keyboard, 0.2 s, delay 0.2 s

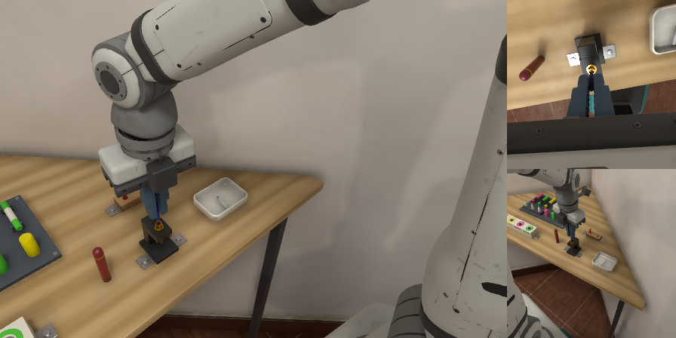R -104 409 343, 0 100 0, 79 0 61, 6. Camera 523, 7 68 73, 100 -10 0

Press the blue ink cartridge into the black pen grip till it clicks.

> f4 x6
